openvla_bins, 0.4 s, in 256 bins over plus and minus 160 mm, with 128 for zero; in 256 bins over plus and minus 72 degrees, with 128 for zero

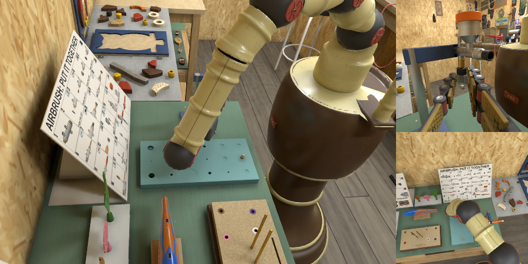R 62 -112 999, 39 -60 69, 91 35 -21, 21. Base. Camera 713, 10 -73 -68

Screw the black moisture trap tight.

128 128 128 128 124 124 31 128 128 128
